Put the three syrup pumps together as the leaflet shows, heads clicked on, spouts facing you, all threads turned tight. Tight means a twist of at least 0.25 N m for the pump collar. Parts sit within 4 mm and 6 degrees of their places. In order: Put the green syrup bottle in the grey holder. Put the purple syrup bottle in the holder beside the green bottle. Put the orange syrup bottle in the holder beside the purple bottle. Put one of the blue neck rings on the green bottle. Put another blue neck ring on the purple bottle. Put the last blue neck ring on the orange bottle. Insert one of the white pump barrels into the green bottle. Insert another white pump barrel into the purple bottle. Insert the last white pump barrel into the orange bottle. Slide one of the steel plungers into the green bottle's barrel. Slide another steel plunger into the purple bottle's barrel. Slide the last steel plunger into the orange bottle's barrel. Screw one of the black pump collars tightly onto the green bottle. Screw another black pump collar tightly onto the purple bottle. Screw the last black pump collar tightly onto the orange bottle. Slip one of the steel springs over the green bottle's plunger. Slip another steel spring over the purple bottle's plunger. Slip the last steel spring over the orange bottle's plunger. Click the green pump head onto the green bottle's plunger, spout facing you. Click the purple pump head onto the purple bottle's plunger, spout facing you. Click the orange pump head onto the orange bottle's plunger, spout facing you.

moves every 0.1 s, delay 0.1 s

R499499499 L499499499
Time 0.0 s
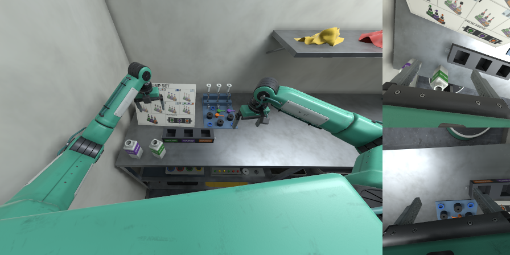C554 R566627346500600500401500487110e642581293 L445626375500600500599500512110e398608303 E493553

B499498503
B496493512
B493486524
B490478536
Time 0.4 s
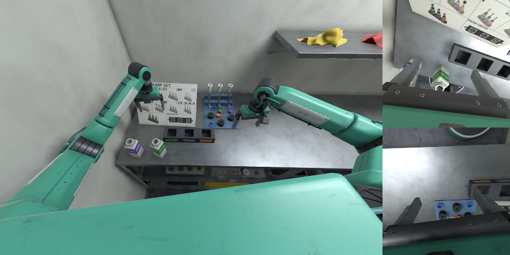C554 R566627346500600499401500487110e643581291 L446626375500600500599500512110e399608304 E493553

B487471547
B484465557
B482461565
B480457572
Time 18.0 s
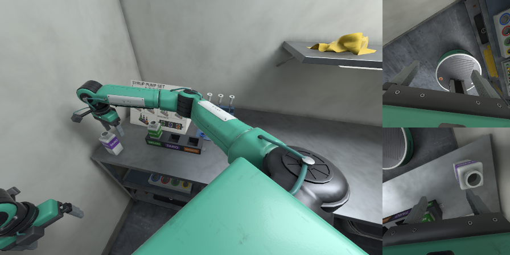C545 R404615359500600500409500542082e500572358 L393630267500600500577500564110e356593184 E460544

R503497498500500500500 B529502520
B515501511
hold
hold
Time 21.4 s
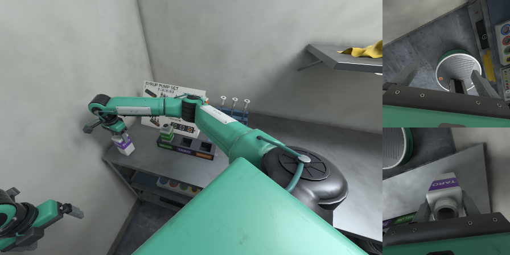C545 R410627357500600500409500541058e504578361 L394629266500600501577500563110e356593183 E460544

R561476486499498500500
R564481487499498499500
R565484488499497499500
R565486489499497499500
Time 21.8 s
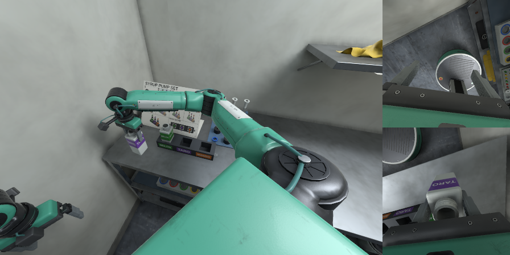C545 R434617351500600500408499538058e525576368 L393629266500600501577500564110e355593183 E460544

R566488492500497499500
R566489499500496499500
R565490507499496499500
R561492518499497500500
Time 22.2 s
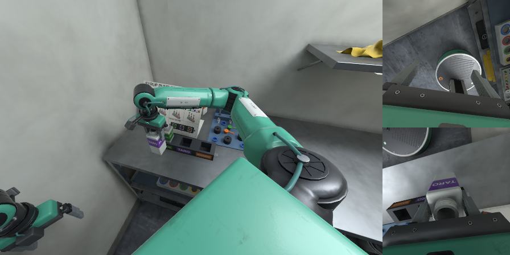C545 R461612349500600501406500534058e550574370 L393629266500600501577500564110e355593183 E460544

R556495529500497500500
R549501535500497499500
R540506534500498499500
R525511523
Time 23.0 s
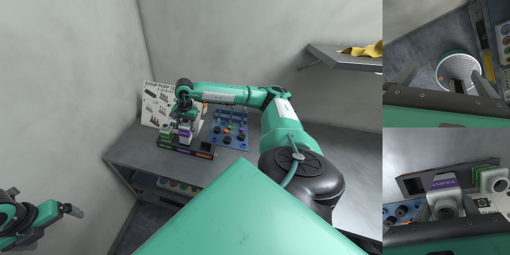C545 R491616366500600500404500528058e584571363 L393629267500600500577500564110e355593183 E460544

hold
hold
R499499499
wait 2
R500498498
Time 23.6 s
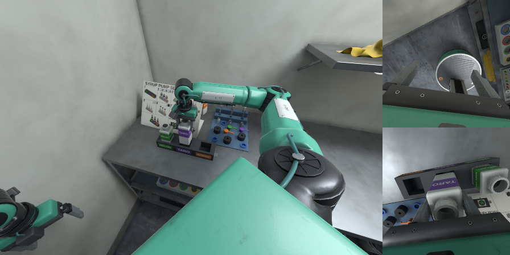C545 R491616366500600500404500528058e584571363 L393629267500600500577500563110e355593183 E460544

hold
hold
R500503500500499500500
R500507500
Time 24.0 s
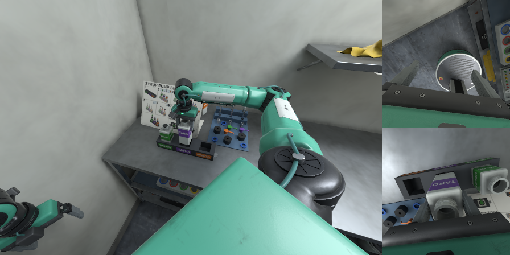C545 R491615366500600500404500529058e584571363 L393629267500600500577500564110e355593183 E460544

R501509500
R501508500
R500509500
R500512499
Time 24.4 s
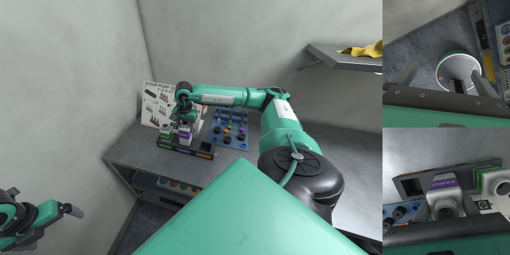C545 R491619367501600500404501528058e584572363 L393629267500600500577500564110e355593183 E460544

R500520499
R501526499
R500524499
R501516499
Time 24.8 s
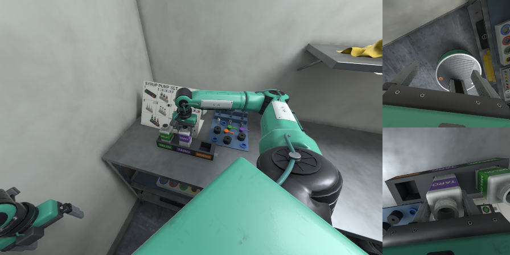C545 R491627367501600500404501528058e584575362 L393629267500600500577500564110e355593183 E460544

R501507499
hold
hold
R500500499500500500524
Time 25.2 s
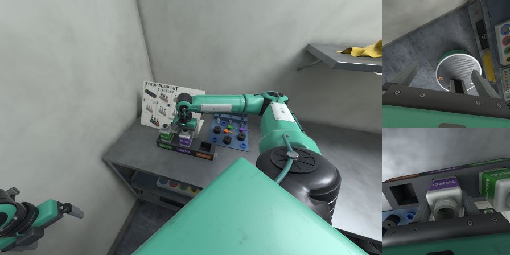C545 R491632367500600500404500528058e584576362 L393629267500600501577500564110e355593183 E460544

hold
hold
hold
R500492499
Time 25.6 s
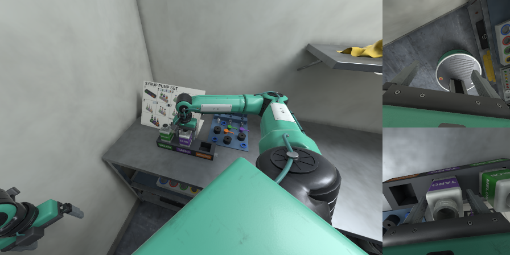C545 R491632367500600500404501528082e584576362 L393629267500600500577500564110e355593183 E460544

R500482499
R501473499
R501468499
R501463499
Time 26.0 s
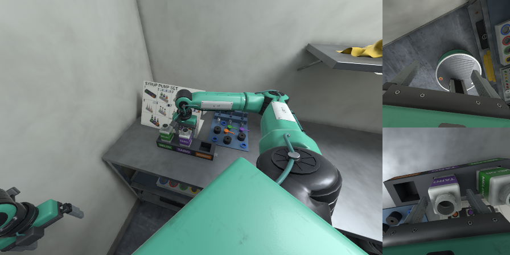C545 R491626367500600500404500528082e584574362 L393629267500600500577500564110e355593183 E460544

R500457500500501500500
R502450505500504500500
R504444512500508500500
R509444523500515500500
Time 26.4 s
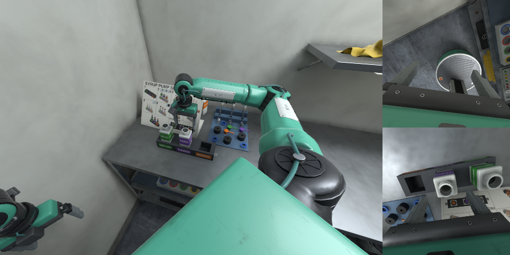C545 R491608368500600500405500530082e583569363 L393629267500600500577500564110e355593183 E460544

R512451534500523500500e500481502
R516464545500530500500e501477501
R518477553500535500500e503481500
R520488558500538500500e498492501
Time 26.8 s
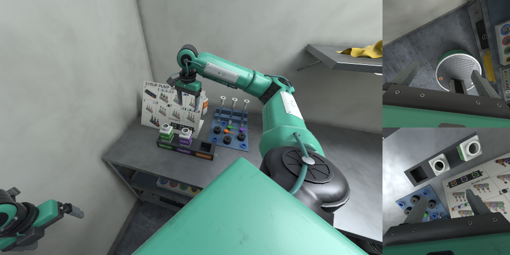C545 R495588382500600500419500558082e583561364 L393630267500600501577500564110e355593183 E460544

R521495560500539500500e496497502
R520499558501538500500
R518499553501534500500
R514500541501527500500
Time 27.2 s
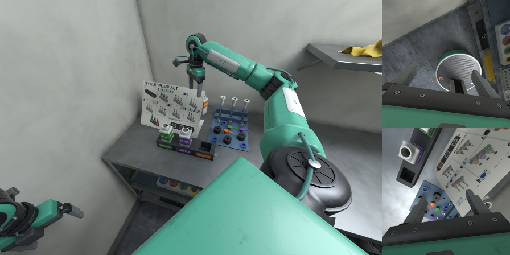C545 R504584407500600499463501593082e582558364 L393629266500600500577500563110e355593183 E460544

R509500526501518500500
R506500517501512499500
R505499515501510499500
R508499524501516500500
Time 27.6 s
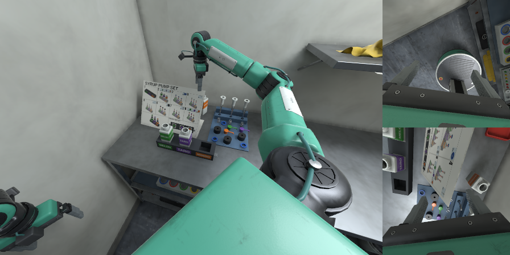C545 R508585420500600499492501600082e579557365 L393629266500600500577500563110e355593183 E460544

R513499539501526500500
R516502548501532500500
R516509550501532500500
R515521544501529500500
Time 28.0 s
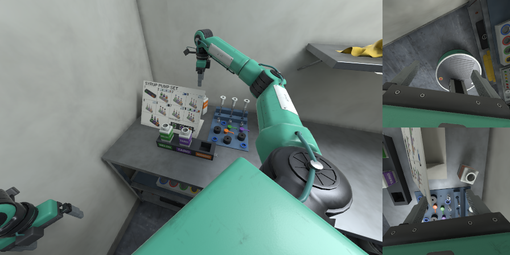C545 R513585436500600499526501597082e572556368 L393629266500600500577500564110e355593183 E460544

R512536535501524500500
R509549525501517499500
R506557516501511499500
R503551508501505500500
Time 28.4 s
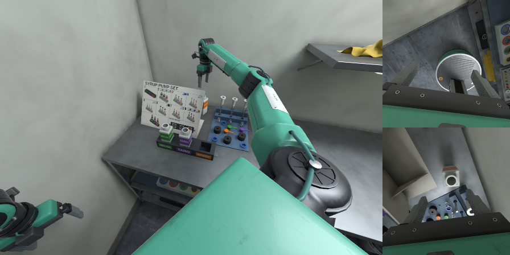C545 R518599452500600499558501582082e562559370 L393629266500600500577500563110e355593183 E460544

R501538502501502500500
R500522499
R500508498
hold
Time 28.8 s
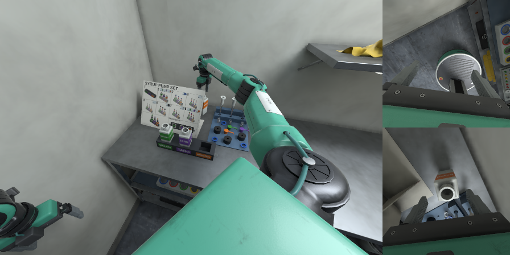C545 R519617454500600500562500578082e561566370 L393629266500600500577500563110e355593183 E460544

hold
hold
R501511498500499500500
R502524498
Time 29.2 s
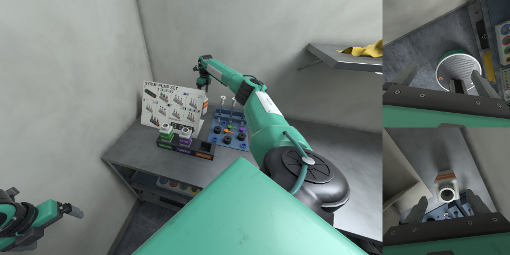C545 R519617454500600500562500578082e561566370 L393629266500600500577500564110e355593183 E460544

R502532499499499500500
R501531499
R501524498
R501515498
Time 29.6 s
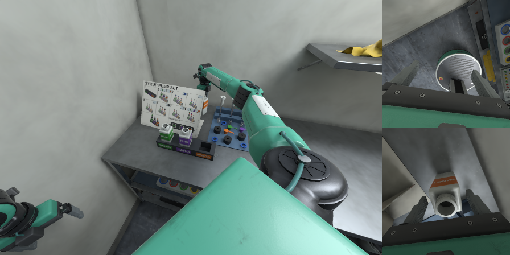C545 R520631454500600499561501579082e560571369 L393629266500600500577500564110e355593183 E460544

R500506498
hold
hold
R500498499501500500472
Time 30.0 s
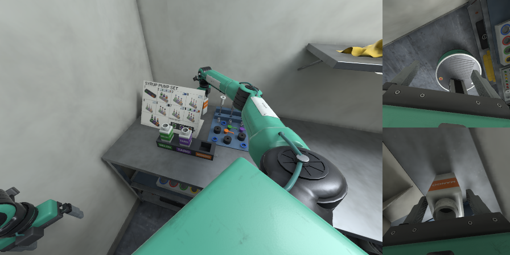C545 R520634454500600499561501579082e560573369 L393629266500600500577500563110e355593183 E460544

hold
hold
R500498498
hold
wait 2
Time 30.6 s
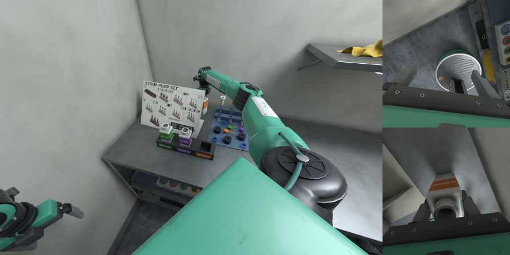C545 R520634454500600500561500579058e560573369 L393629266500600500577500564110e355593183 E460544

hold
hold
R500497498
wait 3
R501488497
R503475495500499500500
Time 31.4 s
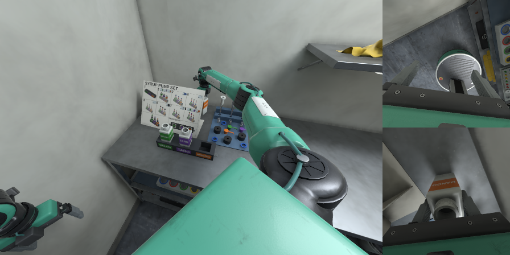C545 R520633454500600500561500579058e560573369 L393629266500600500577500564110e355593183 E460544

R510461489500497500500
R518453481500496500500
R525452473500495500500
R528456466499494500500
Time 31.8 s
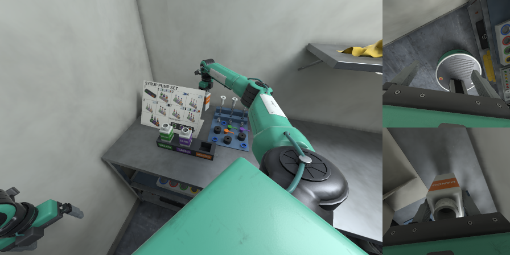C545 R524619450500600500558500581058e570567368 L393629266500600500577500563110e355593183 E460544

R525462458499493500500
R520468450499492500500
R513476444499492500500
R507481439499492500500
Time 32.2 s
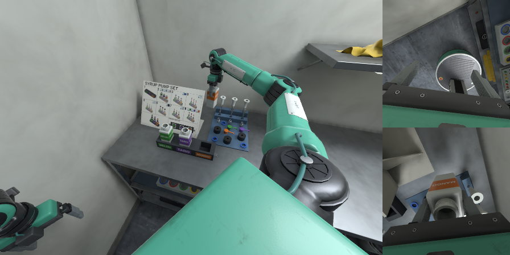C545 R534603434501600500550500587058e591563360 L393629266500600500577500564110e354593183 E460544

R499489438499492500500
R494496437499493500500
R488502437499494501500
R485506438499495501500
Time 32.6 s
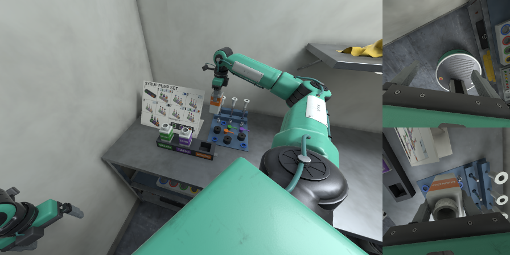C545 R535599409501600501540499592058e606560350 L393629267500600500577500564110e354593183 E460544

R482510440499495500500
R480512441499496500500
R478514442499496500500
R478516443499496501500
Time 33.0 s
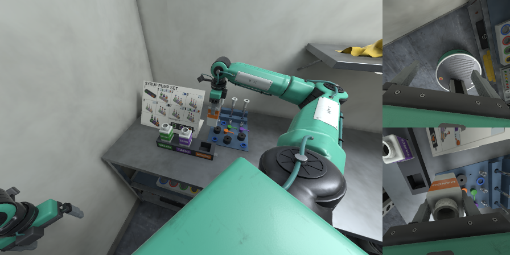C545 R528602384500600500533499594058e612559345 L393629267500600500577500564110e354593183 E460544

R480519447499497501500
R483520453500497500500
R488519468500498500500
R494516483
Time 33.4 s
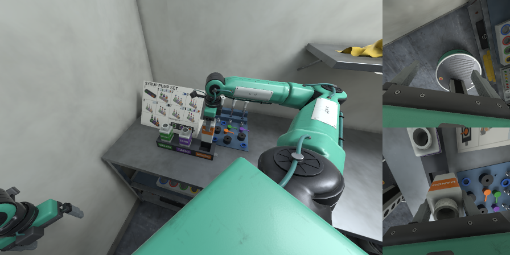C545 R520610363500600501529499596058e612560346 L393629267500600500577500564110e354593184 E460544

R498510493
hold
hold
hold
